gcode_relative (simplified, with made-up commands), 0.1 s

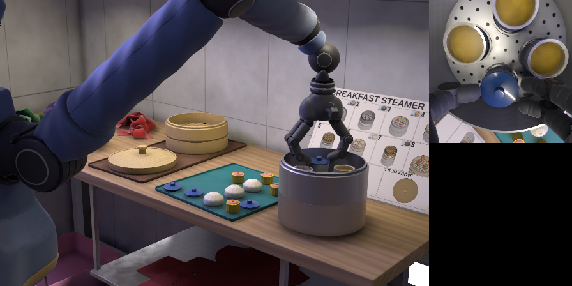R 486 -759 965, -1 0 -100, -53 85 1, 51, tips 0 -37 161, 15 36 162, -15 35 162. Base. Camera -1017 -1061 1455, 89 35 -28, 37 -93 0

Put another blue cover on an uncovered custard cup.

G91 G1 X0.1 Y0.5 Z3.1 A0.2 B-0.1 C0.5 S51.0
